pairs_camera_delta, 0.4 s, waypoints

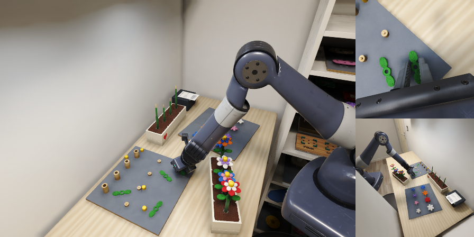R 9 209 936, -26 48 84, 84 -31 44, 20. Base. Camera 733, -1 -82 -57

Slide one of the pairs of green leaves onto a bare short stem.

position x=-8 y=-78 z=-9 rotation rx=+0.2 ry=-5.0 rz=-3.3 grip=-10 | base forward=+0 left=+0 turn_left=+0.0
